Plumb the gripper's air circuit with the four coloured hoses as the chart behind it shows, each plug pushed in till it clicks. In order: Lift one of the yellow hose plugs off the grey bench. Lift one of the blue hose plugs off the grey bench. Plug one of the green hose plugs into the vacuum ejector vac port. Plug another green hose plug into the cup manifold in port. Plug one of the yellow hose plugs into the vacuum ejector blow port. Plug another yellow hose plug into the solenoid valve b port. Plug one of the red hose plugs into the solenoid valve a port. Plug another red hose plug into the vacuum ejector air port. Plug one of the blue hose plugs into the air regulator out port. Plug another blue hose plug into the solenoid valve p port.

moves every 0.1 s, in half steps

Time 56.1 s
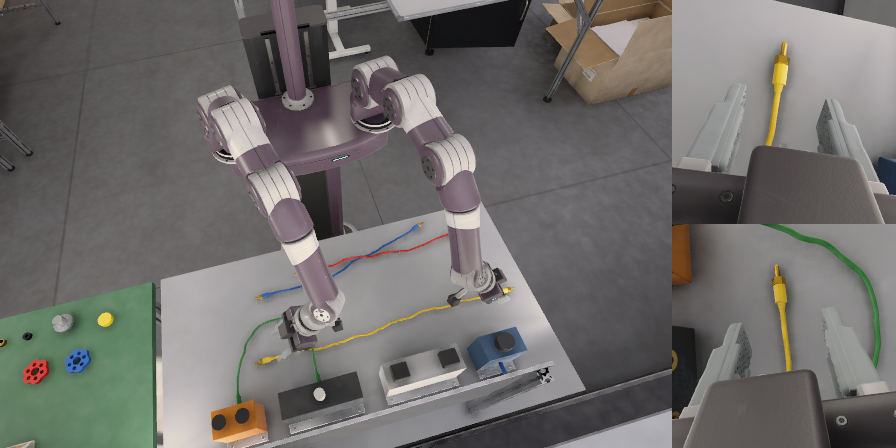C558 R455748313443580481468500595058e463650365 L600754353558580516526500403058e549652382

R486518496498502499481 L507510506500500500481
R474538489498504499466 L518522511500498500466
R467550485501504498500 L524530512
R463554484 L524532512501498498500
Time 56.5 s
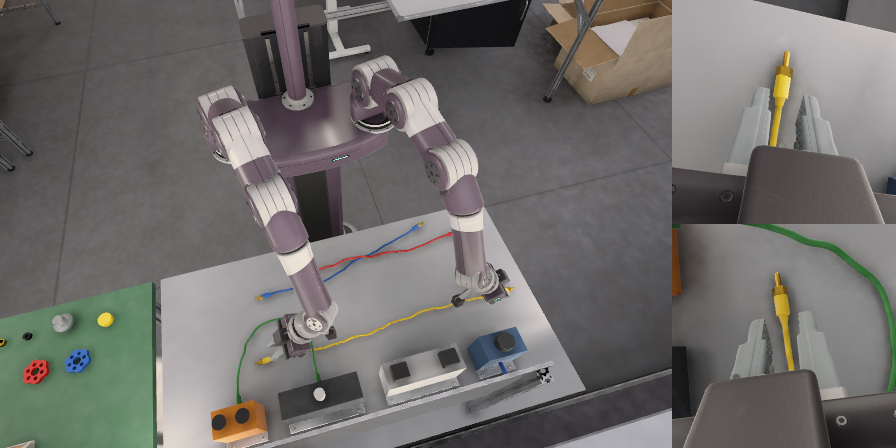C558 R449756310443580483470500595024e461657363 L605759355558580516527500404024e552657382

R464550487500502500500 L524530512
R468544490 L520526511
R477532494498500499500 L513518507498500499500
R484520498 L507512506
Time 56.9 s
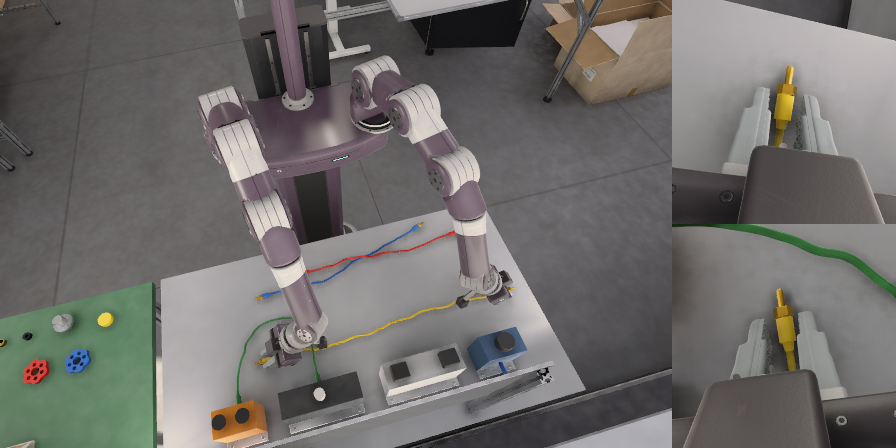C558 R443765308443580483471500596024e457666360 L609765356558580517528500404024e554663383

R492508500 L503504503
hold
R498498501
R498498501500500500477 L498496501500500500476
hold
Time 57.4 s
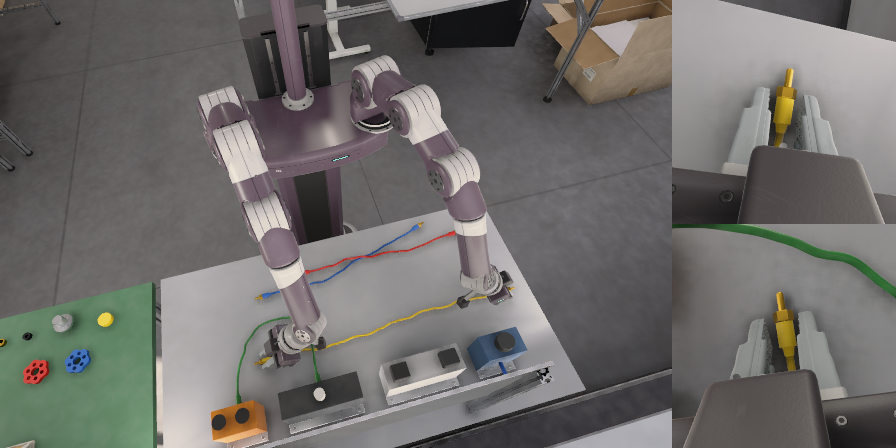C558 R443766308443580483471500596013e457668360 L609765356558580517528500404019e555664383

hold
hold
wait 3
R499476502500494500500 L492476500500506500500
R501452502501486498500 L483454495500514500500
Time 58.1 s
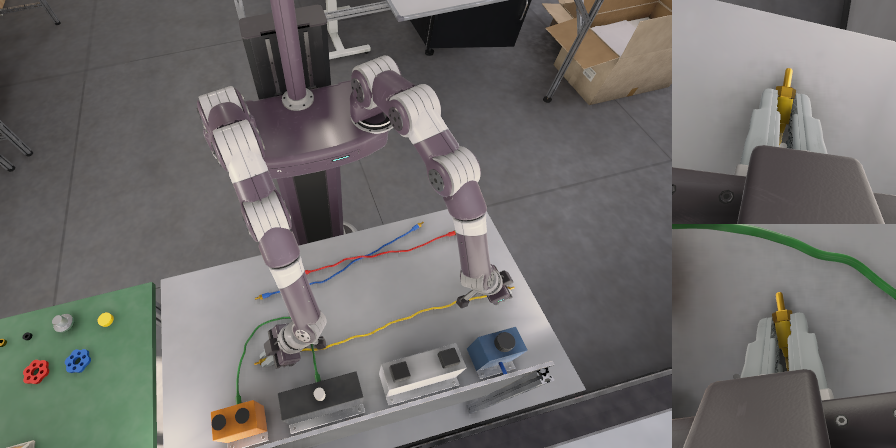C558 R443764307443580482469500595012e457665360 L609764356558580516526500403012e555662383

R503434505501470498500 L461436492500530500500
R504426509500454500500 L439426488500546500500
R504428516500448500500 L426428491502556501500
R505438522502446501500 L423440492501558502500e458428533
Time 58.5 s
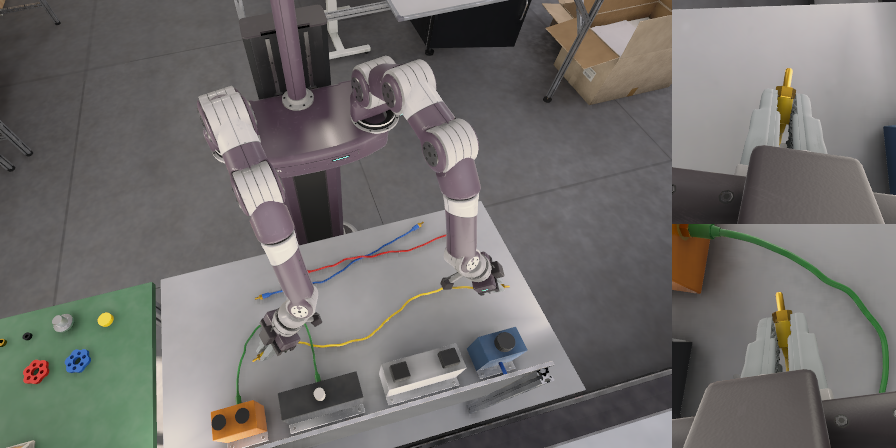C558 R445750309452580465442501581012e456645365 L598750353560580497495500400012e548643386

R508450519502446499500 L422452488501558502500e459444537
R511462513502446499500 L425462485501556502500e465454532
R515474498501446498500 L429474471501558502500e472466520
R518484486500444500500e483490510 L430484459501558502500e477484517
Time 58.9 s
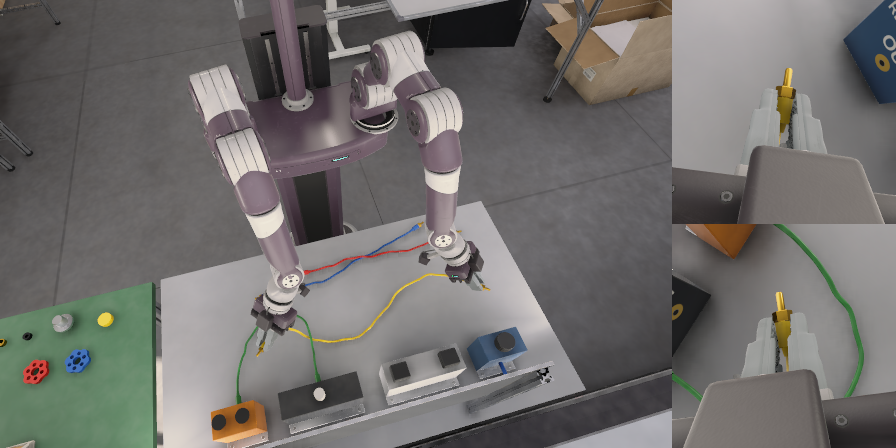C558 R447741311470581449414500551012e450634372 L581741349552580472453500412012e540632393

R524492473501446498500 L434494446501558502500
R528498464501446498500 L436498436499560502500
R530502456501444498500 L436504430499560502500
R530506456501444498500 L438504428499558502500
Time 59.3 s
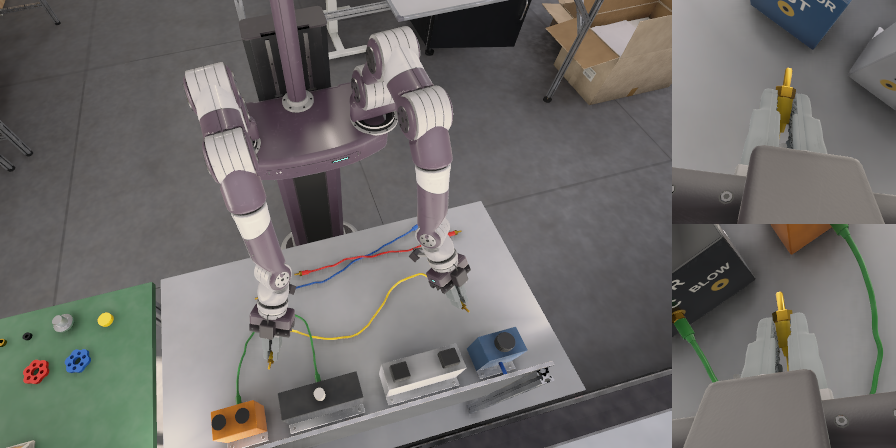C558 R453741304493581442401500512012e445634372 L567741336535581454420501440012e536633394

R527504461501448498500 L442504437499554502500
R522502471501456498500 L449502450499548502500
R515500483499468498500 L465498466500534500500e498516499
R508496494499480498500 L477496484500522500500e508488469
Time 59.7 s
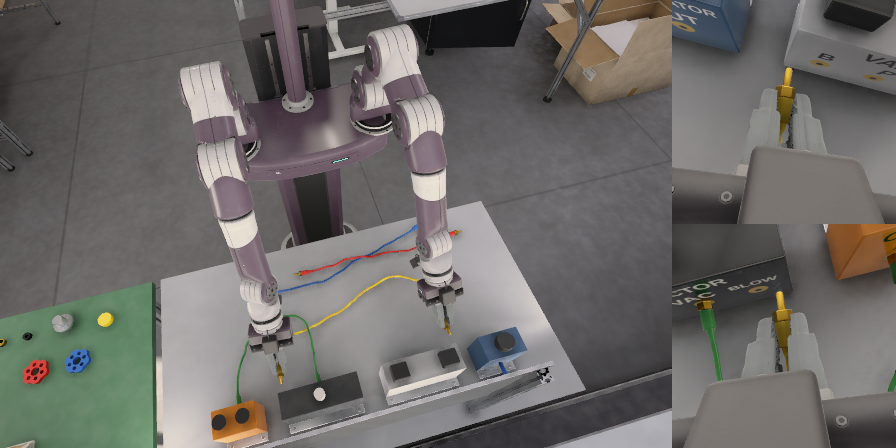C558 R457742297511582443402500482012e439642375 L558743326519582446405500468012e535639396

R505496497499490498500 L484498492e507486473
R502498499500496500500 L492500498498504499500e503498490
hold
hold
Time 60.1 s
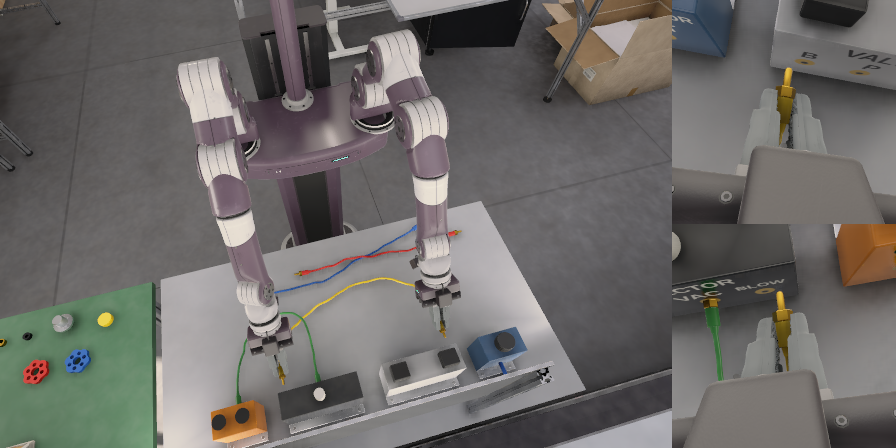C558 R458742297515581444403500475012e438645377 L555742324515581444403500475012e535637393

hold
hold
L500496500
R501498504 L502496501
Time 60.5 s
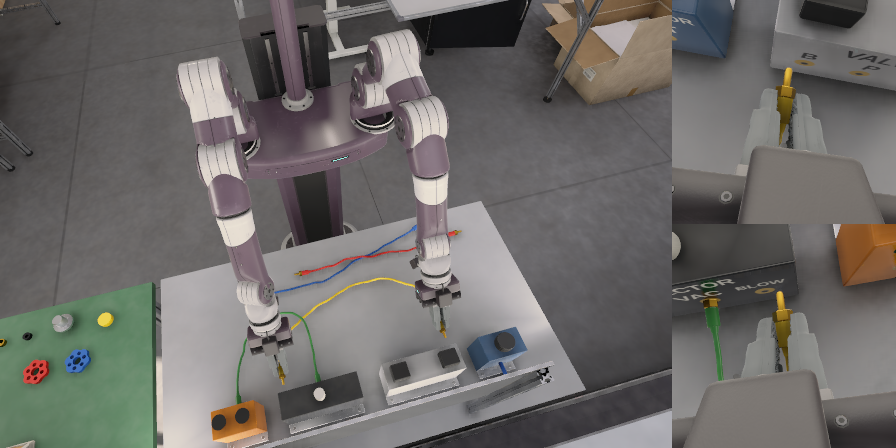C558 R458742297515581444403500475012e438645377 L555742324515581444403500475012e535637393

hold
hold
hold
R505518503 L492516500
R511538505 L485538496
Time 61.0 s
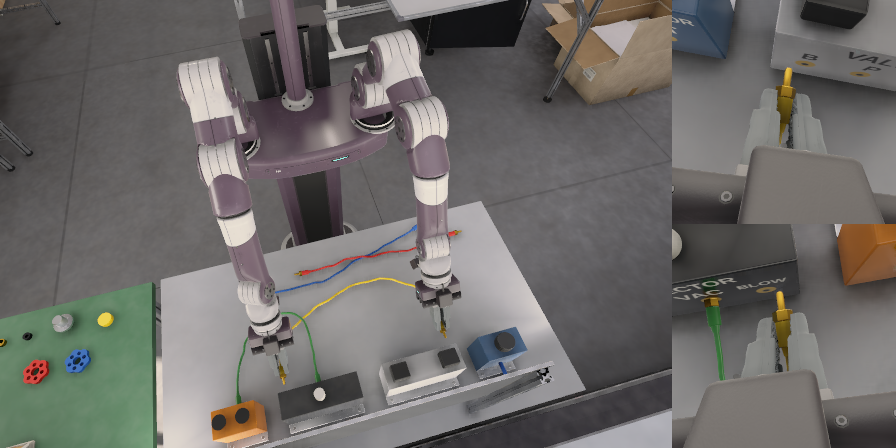C558 R459743297515581444403500475012e438646377 L555743324515581444403500475012e535638392

R517550505 L482550491
R518548501 L480548489
R516534496 L487534488
R510518492 L493518488499502502500
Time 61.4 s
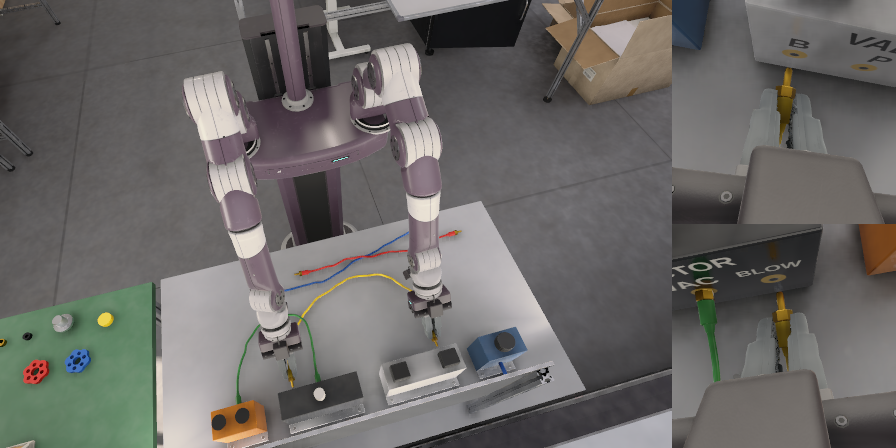C558 R462753297515582444403500475012e441654374 L551753321515582444403500474012e534647389

R506506493 L499506489
R504500493 L502500492
R503498490 L503496490498500499500
R501500490 L503498490
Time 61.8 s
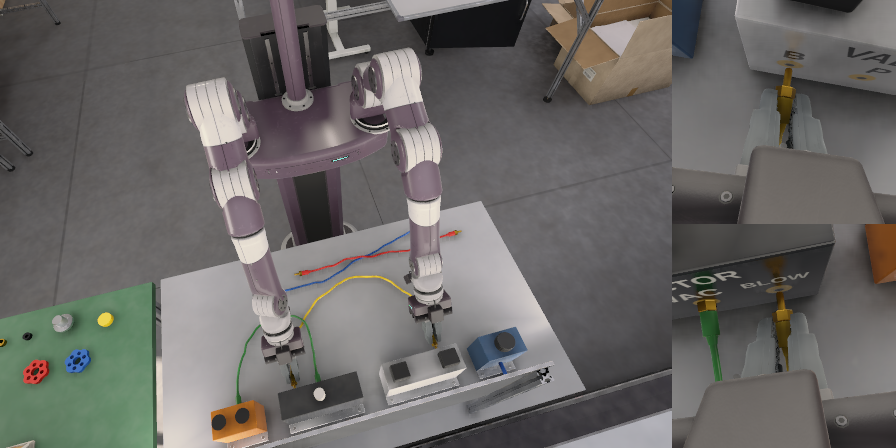C558 R464754294515581444403500475012e442655372 L551755318514581444403499475012e534650388

R501498488498500499500 L503498488498500499500
R503498488 L504498486
R501496490
R500496492
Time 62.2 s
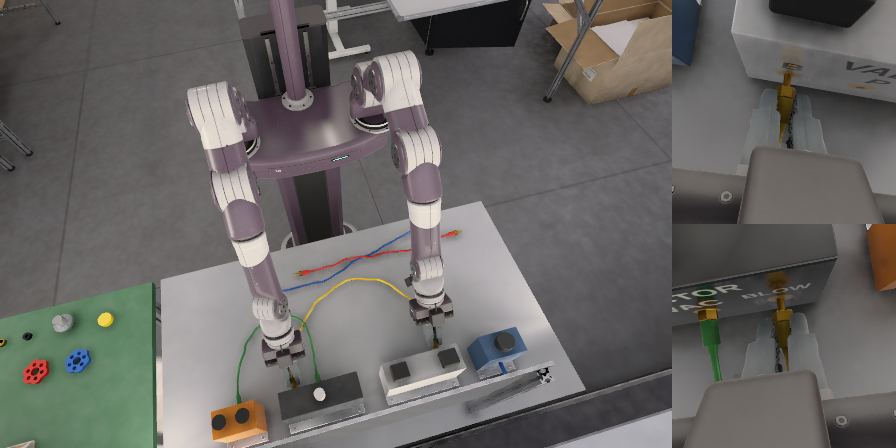C558 R464755293515582444403500475012e442656370 L552755316514581444403499475012e534651387

hold
hold
R503496482496500499500 L505494483496500499500
R506494470494500498500 L507494473494500498500
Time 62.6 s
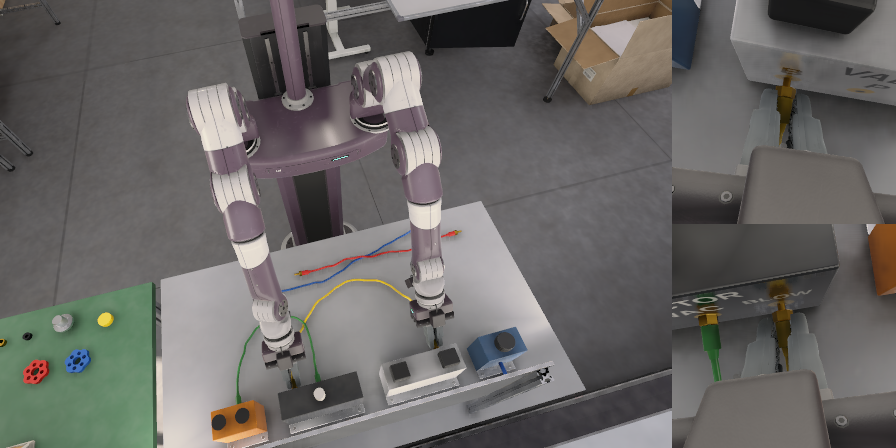C558 R464755292515581444403501474012e442656369 L552755315514581443403499475012e534651387

R506494470 L508494471
R507492467494502498500 L508492469
R509494467 L508492469492500498500
hold
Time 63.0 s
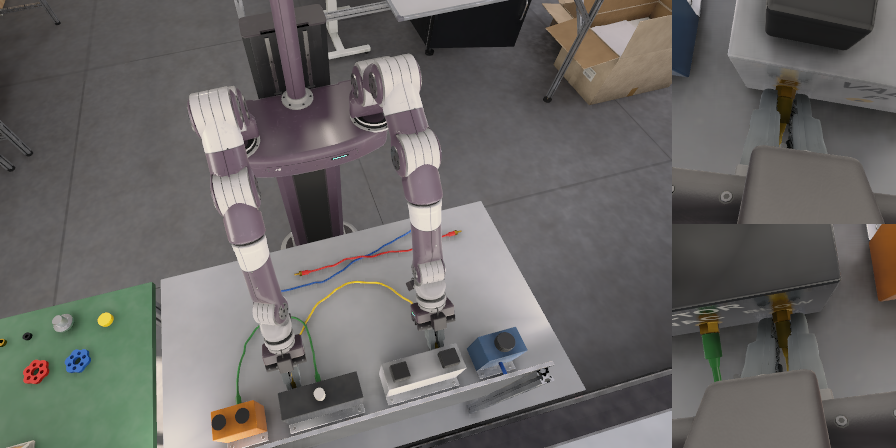C558 R465755290515581444403501475012e443657367 L553755314514581443403499475012e535653386

hold
R501494490496500499500 L503494490496500499500
R498496501498500499500 L499496502500500500500
R496496507 L498496508
